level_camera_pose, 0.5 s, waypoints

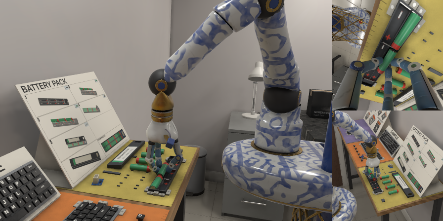R -2 351 800, 2 100 9, -96 -1 27, 18, tips 0 -21 147, 12 9 146, -12 9 145. Camera 378, 1 22 98, 100 -3 0
R499588450502600509404499527018t500500500i500500500m500500500

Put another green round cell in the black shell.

R499588449502600509404499527021t500499500i502501500m499501500
